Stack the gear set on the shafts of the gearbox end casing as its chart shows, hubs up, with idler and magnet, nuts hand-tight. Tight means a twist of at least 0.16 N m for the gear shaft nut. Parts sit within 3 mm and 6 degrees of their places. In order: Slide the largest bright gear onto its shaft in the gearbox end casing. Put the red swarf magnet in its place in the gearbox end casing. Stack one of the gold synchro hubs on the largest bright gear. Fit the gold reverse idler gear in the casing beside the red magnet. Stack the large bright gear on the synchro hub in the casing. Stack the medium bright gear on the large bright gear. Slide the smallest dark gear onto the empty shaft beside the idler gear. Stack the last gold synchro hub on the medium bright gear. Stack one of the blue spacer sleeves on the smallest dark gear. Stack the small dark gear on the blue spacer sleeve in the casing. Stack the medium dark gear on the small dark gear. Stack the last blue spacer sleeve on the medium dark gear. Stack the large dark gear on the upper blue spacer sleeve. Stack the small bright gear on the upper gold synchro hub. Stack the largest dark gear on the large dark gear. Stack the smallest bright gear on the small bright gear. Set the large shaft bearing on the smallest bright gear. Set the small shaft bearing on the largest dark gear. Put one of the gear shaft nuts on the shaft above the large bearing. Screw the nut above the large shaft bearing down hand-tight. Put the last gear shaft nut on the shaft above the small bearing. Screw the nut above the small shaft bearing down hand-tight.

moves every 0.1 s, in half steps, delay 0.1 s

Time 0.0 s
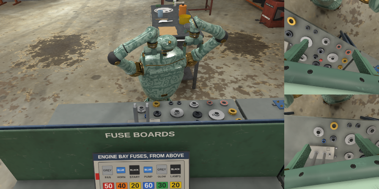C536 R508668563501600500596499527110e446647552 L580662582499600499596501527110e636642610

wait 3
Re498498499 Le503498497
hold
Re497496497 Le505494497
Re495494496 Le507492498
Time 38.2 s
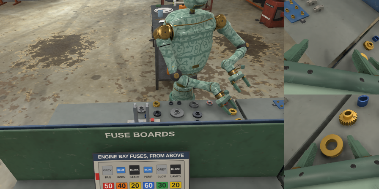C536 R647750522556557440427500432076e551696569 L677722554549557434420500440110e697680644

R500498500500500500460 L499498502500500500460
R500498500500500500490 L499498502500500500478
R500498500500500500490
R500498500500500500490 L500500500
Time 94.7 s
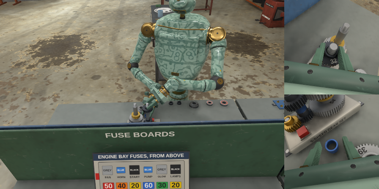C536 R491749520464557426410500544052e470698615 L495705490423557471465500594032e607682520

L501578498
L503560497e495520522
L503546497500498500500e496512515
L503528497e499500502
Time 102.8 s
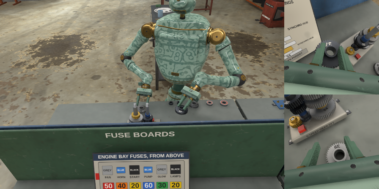C536 R484738536476557422405501530060e455688634 L545700482439558446434501575031e645686532

L401448517499524502500
L401460517499522502500e414492466
L397468519500522503500e411492473
L399478518500522503500e417486478
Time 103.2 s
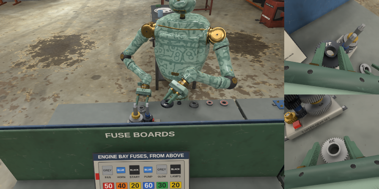C536 R482741540476557422405501530060e455687636 L523689485431558457448501585031e627684522

L406488516500520500500e423484483
L420494515500516500500
L441498511499512502500
L466498506499508502500
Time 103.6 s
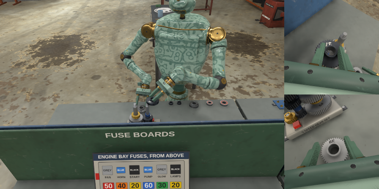C536 R482741539476557422405501530060e455687636 L502687489425558469462500592031e609681518

L490498502
hold
L502498501
hold
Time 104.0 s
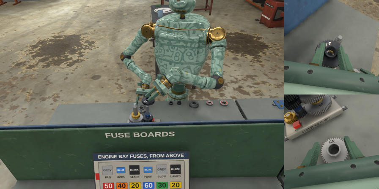C536 R482740539476557422405501530060e455687636 L497687490424558471465501594031e606680518

R502506501499502502500 L497506500
R502518501 L492520501500500503500
R502524501 L490530502
R503524503 L493534502
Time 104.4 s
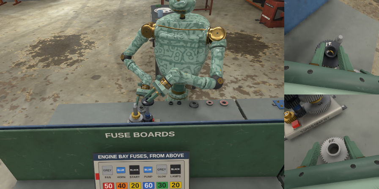C536 R482742539474557422405500531060e456688636 L496689489423557471465500594031e605680518

R503518503 L499538502
R500508503 L503546500
L504554501e503520521
L503560500
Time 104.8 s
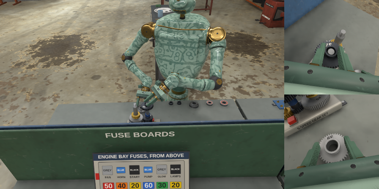C536 R483746540475557422405500531060e457689636 L495699490423557471465500594031e606683521

L500558500
L500542500500498500500
L501524498
L501508498
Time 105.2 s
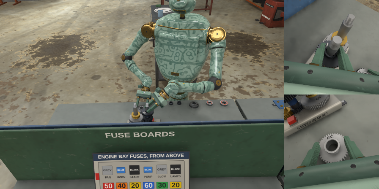C536 R483746540475557422405500531060e457689636 L495711490423557471465500594031e606687525

hold
hold
R501500498502500501460 L500502500500500500521
R500500500502500501460
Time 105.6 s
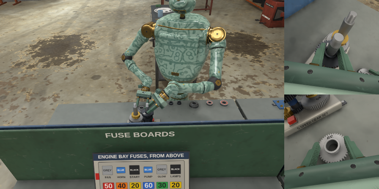C536 R483746540474557422405500531056e457689636 L495712490423557471465500594035e606687525

R500500500500500500460
hold
R500486500 L513494506
R500460500 L535482514
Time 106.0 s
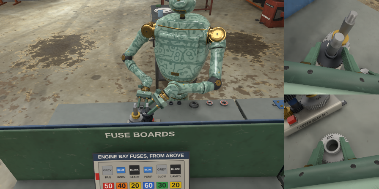C536 R483746540474558422405500531040e457689636 L496712490423557471465500594052e608687525

R498430493 L560478515500496500500
R499408486 L584486512500490500500e571516517
R496398473 L597502502500484500500e580520529
R493400458 L604520493500478500500e582520539
